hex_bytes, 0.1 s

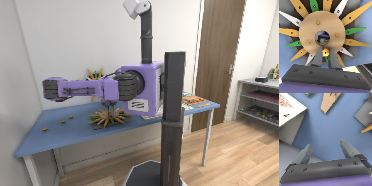R -178 378 1176, 0 100 0, -38 0 -92, 94. L -212 406 836, 0 100 -1, 100 0 -2, 23. Base. Camera 455, -1 29 96, 100 2 0

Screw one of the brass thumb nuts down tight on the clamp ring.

8008008008008008000047FD7FC801802802A17D22800800800
